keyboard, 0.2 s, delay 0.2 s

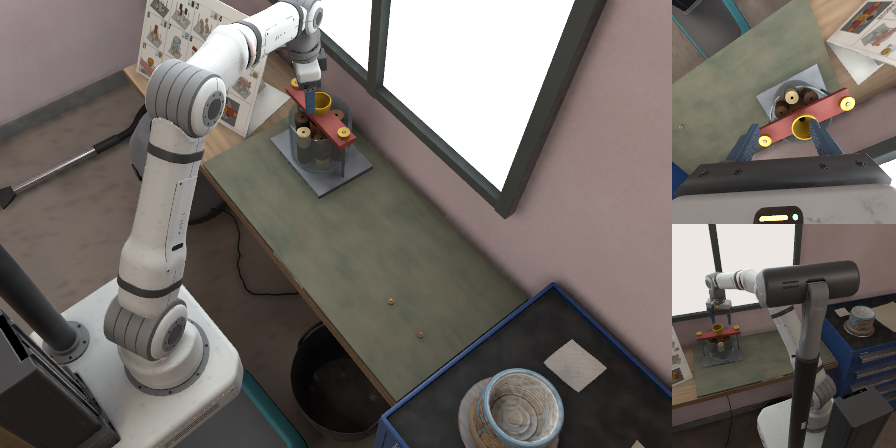R -60 1005 994, 1 100 2, -23 -1 97, 70. Base. Camera 1285, 0 84 55, 100 0 0

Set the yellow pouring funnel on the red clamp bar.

> a14 r8 s33
